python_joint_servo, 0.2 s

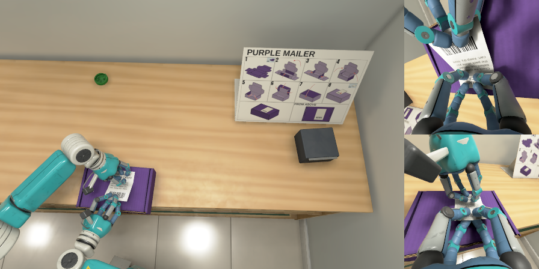R joints 64 -1 -80 77 -6 -88 -138, 523 87 929, 92 0 -39, -23 -81 -55, 9, tips 0 -12 122, 11 0 121, 0 10 121, -11 0 121. L joints 68 13 -31 37 64 -87 -24, 600 95 907, -5 -37 -93, -68 70 -24, 15, tips 0 13 122, 16 0 123, 0 -16 123, -13 0 122. Torso joints 481. Base. Camera 503 -214 1845, 32 10 -94, 31 -95 1
right.servo_j([1.123, -0.009, -1.388, 1.352, -0.113, -1.535, -2.413])
right.gripper.move(0.009)
right.move_thumb(0.000, -0.012, 0.122)
right.move_index(0.011, 0.000, 0.121)
right.move_middle(0.000, 0.010, 0.121)
right.move_ring(-0.011, 0.000, 0.121)
left.servo_j([1.195, 0.232, -0.542, 0.638, 1.125, -1.524, -0.422])
left.gripper.move(0.015)
left.move_thumb(0.000, 0.013, 0.122)
left.move_index(0.016, 0.000, 0.123)
left.move_middle(0.000, -0.016, 0.123)
left.move_ring(-0.013, 0.000, 0.122)
torso.move(0.481)
base.move(0.000, 0.000, 0.000)

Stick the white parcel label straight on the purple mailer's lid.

right.servo_j([1.124, -0.008, -1.387, 1.350, -0.111, -1.535, -2.414])
right.gripper.move(0.038)
right.move_thumb(0.000, -0.024, 0.123)
right.move_index(0.023, 0.000, 0.123)
right.move_middle(0.000, 0.030, 0.123)
right.move_ring(-0.022, 0.000, 0.122)
left.servo_j([1.192, 0.224, -0.543, 0.613, 1.122, -1.508, -0.435])
left.gripper.move(0.024)
left.move_thumb(0.000, 0.022, 0.126)
left.move_middle(0.000, -0.015, 0.123)
left.move_ring(-0.024, 0.000, 0.126)
